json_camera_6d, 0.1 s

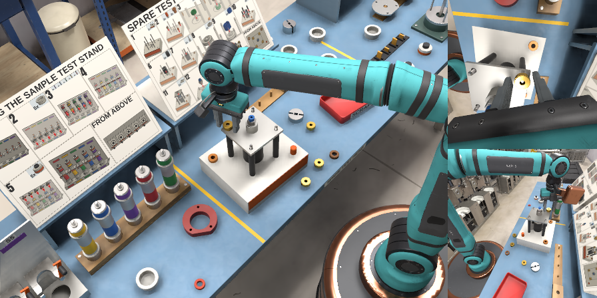R 11 -64 1313, 8 59 80, -89 -33 33, 38. Camera 1216, -7 -59 -80
{"arm": {"position": [0.011, -0.064, 1.313], "rotation": [-0.458, 0.736, -0.499, -0.886, -0.330, 0.327], "gripper": 0.038}}

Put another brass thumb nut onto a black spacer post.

{"arm": {"position": [0.010, -0.075, 1.299], "rotation": [-0.403, 0.755, -0.518, -0.912, -0.283, 0.296], "gripper": 0.038}}
